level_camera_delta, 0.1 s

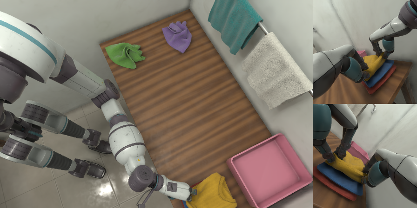R 202 1062 -170, 49 86 9, 77 -49 41, 4, tips 19 41 154, 30 64 155, 5 66 156. L 137 1061 -64, 46 86 -20, -87 48 7, 1, tips 23 -43 153, 31 -65 156, 6 -63 155. Base. Camera 1148, 0 94 33, 100 0 0

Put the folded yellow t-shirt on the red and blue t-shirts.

R494507496502499498496t506536486i499477489m501487493 L494506498503495496499t502466486i498525489m501512493 B500500500
